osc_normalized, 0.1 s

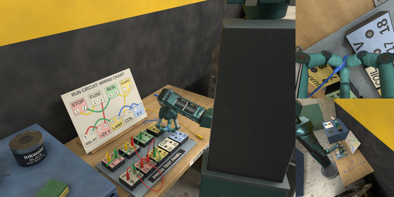R 250 300 46, 0 -1 -100, -100 -8 0, 10, tips 0 -14 135, 10 6 135, -13 7 135. Base. Camera -673 115 757, 84 26 -48, 28 -96 -4

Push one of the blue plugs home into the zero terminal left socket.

[-0.008, -0.019, 0.013, 0.000, 0.000, 0.000, 1.00, 0.000, 0.000, 0.000, 0.000, 0.000, 0.000, -0.006, 0.000, 0.000, 0.000, 0.000, 0.000]
